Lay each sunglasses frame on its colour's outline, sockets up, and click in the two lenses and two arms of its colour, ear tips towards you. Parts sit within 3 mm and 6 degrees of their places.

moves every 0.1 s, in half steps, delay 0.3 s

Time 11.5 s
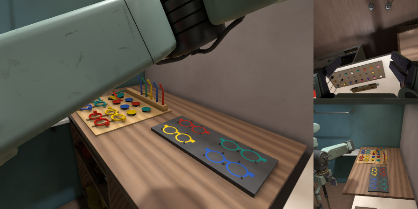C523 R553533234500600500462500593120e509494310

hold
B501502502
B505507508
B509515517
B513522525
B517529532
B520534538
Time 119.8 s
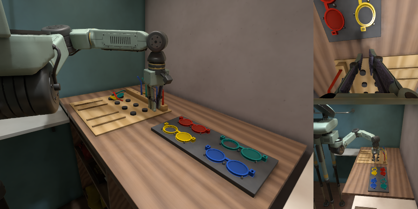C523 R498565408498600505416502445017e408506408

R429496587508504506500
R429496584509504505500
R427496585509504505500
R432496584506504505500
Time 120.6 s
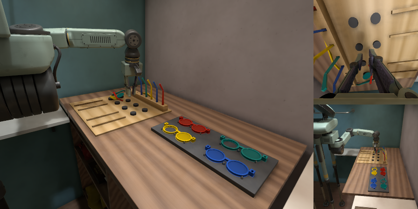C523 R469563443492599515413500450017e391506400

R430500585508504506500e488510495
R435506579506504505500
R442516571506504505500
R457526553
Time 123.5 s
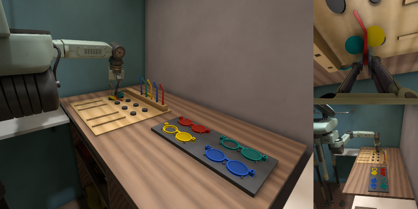C523 R441576477485596522410496456010e387514400

R501496498
R503492497
R503484497
R504478495
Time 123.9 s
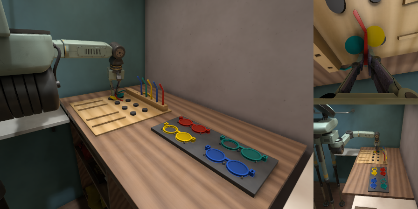C523 R441576477485596522410496456010e387514400

R502474488498496499500
R503472479500490497500
R500472460498480496500
R493474444497472495500
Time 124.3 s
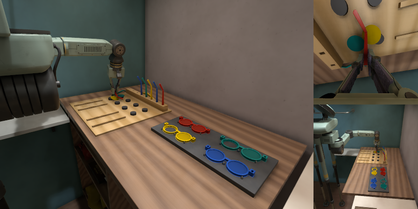C523 R442572476485596522411496455010e387512399

R491482437498468493500
R489488436498464493500
R489494436497464495500
R488496434497462495500e473500477
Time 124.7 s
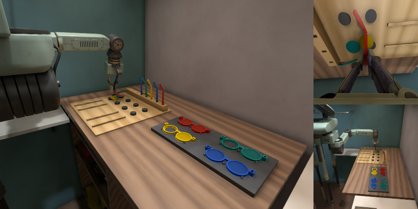C523 R441566465485597518421499439010e382509395

R489498436497462495500
R488498437495464496500
R489498436495464496500
R488498437497464497500
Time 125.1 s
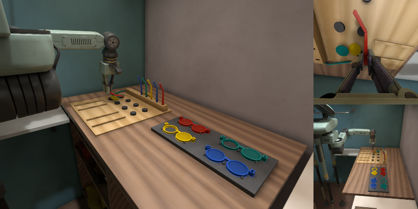C523 R439565452485598513440501420010e376508389

R486500436497462497500
R488502437497464497500
R488510437497464497500
R487516441497466497500
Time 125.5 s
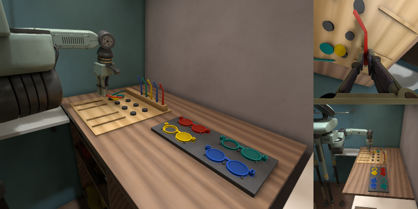C523 R436565438484599507464501407010e370506384

R488524458496476499500
R491530474497484500500
R493526489
R495516496
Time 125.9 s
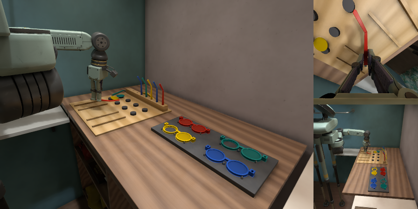C523 R433567427485599503485500401010e366506379

R499506502
hold
hold
R500500500
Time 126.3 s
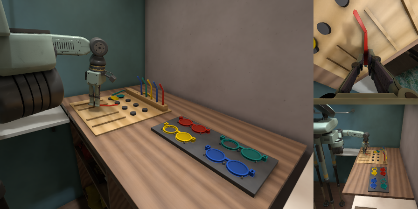C523 R432572425485599501489499401010e364508377

R500502500
R500506500
R501512498500500503500
R501520498502498507500
R501526498502498507500
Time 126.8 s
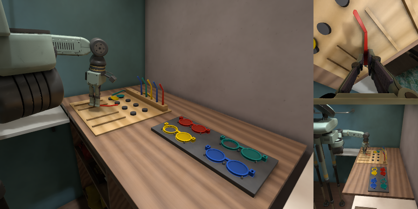C523 R432572425484599501489499401010e364508377

R502522501502500504500
R503516500502500504510
R500508500500500503509
hold
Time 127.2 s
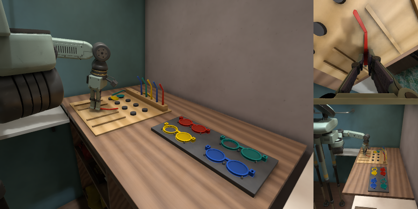C523 R432577425480598502490500401010e366509379

R498502499500500500500
hold
hold
R501498498
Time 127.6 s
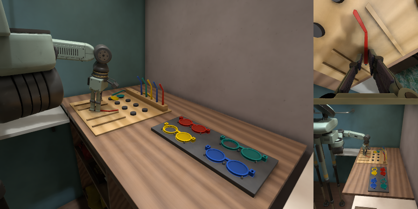C523 R433578425479598502490500401018e366509380

R503490500
R507474504500498500500
R512462513501494498536
R519458537502486494500
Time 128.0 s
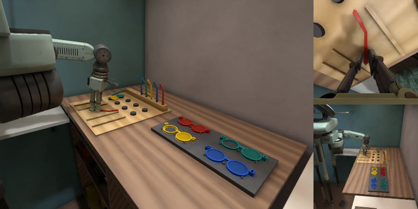C523 R433577425479598502490500401019e367509380

R525462563502478491500
R528470581503472490500
R531478590505468488500
R530484591505466488500
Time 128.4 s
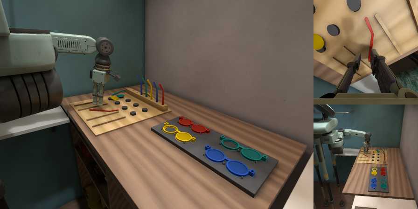C523 R436570430482598502497502400030e369506382

R530484594503466490500
R530488594502466488500
R530492594502466488500
R525500584503468490500
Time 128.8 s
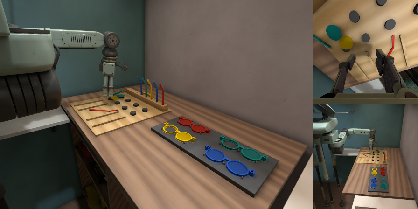C523 R442565449490599500521503402055e377506391

R523508575502472491500
R515520550502482494500
R509530529503490497500
R504526511
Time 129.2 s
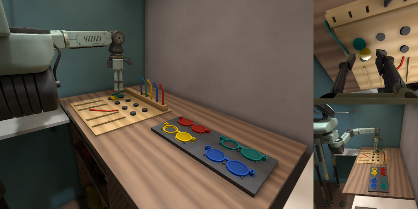C523 R449564468498600499544500410055e389508400

R500516503
hold
hold
hold
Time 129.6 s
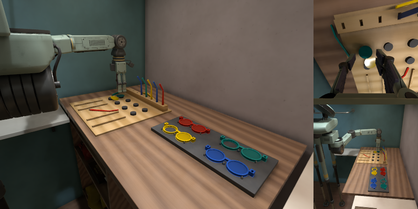C523 R451569473500600499550499413055e394512404

R500506500
R500512500
R500526500
R498536499
R500532497
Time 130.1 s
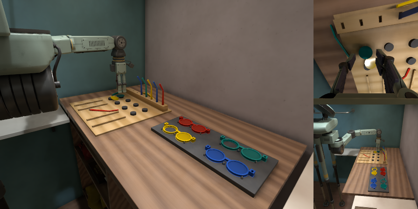C523 R451570473500600500550500413055e394513403

R500518500501500498485
R500508503
hold
hold
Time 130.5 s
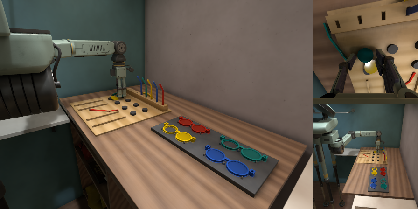C523 R451576473500600500550500413055e393516403

hold
R500494500
R500488500500500500495
R504472493
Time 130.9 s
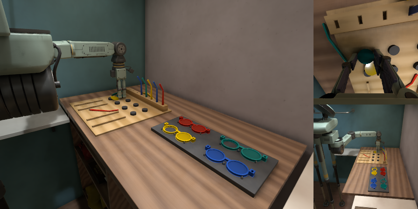C523 R450577473500600500550500413045e393516404

R511458483499504502500
R530450462499512502500e500484497
R548454441500520500500e495480493
R558470426500524500500e494480492
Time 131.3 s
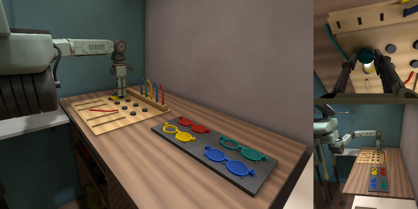C523 R451573472500600500550500413045e393514403

R564478415498526499500e498484496
R565490414498526499500e504492501
R568494411498528499500e507496504
R567498412497528500500
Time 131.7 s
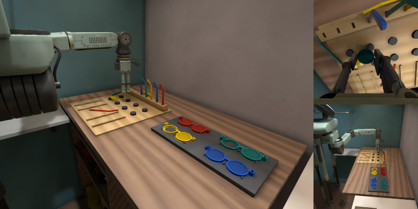C523 R463564457500600501534501406045e392509402

R567500412497528500500
R569500412498528499500
R570498415498528499500
R573498415498528499500
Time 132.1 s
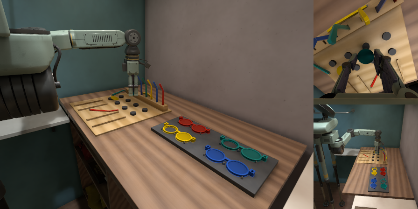C523 R477563438500600500514500401045e394508403

R573500417500528500500
R573500420500528500500
R576498420498528499500
R579498423498528499500
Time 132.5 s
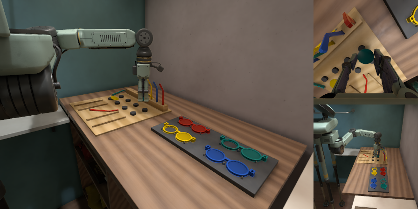C523 R492563420500600500494500400045e403507406

R581500427498526499500
R584500429498526499500
R584500432500526500500
R587498432500528500500
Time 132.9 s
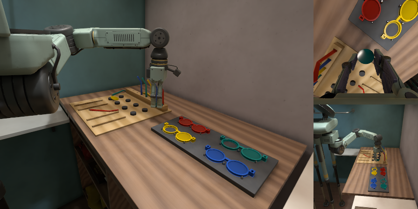C523 R508563403500600500473500404045e419505411

R587498435498528499500
R588500433498528499500
R587500435501526498500
R590498435501526498500
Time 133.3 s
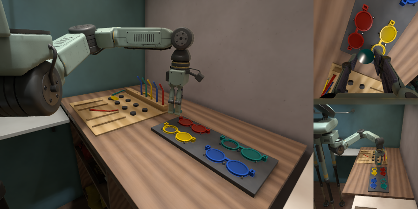C523 R524562390499600500457500410045e434504412

R586498436500526497500
R588502433498528499500
R584506438501526498500
R576514444501522498500
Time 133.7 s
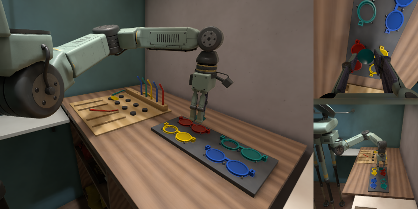C523 R546562374499600500438499422045e462504408

R562524455500518497500
R539532473498512499500
R516532490
R504524498
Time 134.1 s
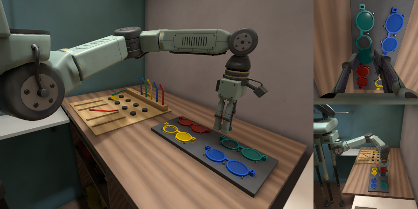C523 R562565362499600500425500434045e480507401

R500516500
hold
hold
R500500500
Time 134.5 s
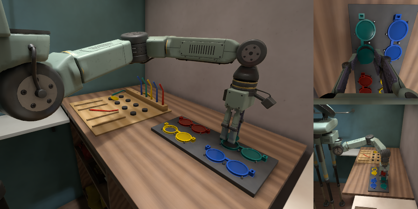C523 R564570361500600500424500435045e483509400

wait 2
R500502500
R500506500
R502516501
R502522501
R500520500
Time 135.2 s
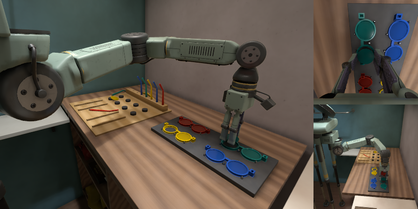C523 R564571361500600500424500435045e483510400

R500512500501502498510
R500504500501502498507
R500500500500500500500
hold
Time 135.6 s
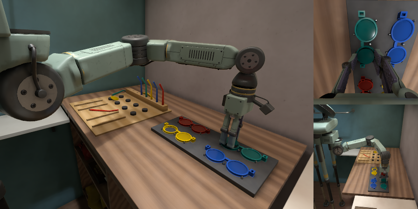C523 R564575361500600500424500435045e483512400

hold
hold
R501500498498500499460
R504500495495500496460
